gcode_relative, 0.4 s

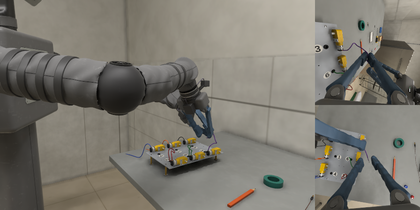R 664 32 164, 39 26 -88, 74 -67 13, 26. L 696 86 153, 43 -80 -41, 7 -43 90, 1. Camera 441 -742 402, 6 98 -17, 100 -7 0

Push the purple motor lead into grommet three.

T1 G91 G1 X7.6 Y3.2 Z-13.0 A-6.9 B3.7 C7.4 S17.7
T2 G91 G1 X0.0 Y0.0 Z0.0 A0.0 B0.0 C0.0 S0.0
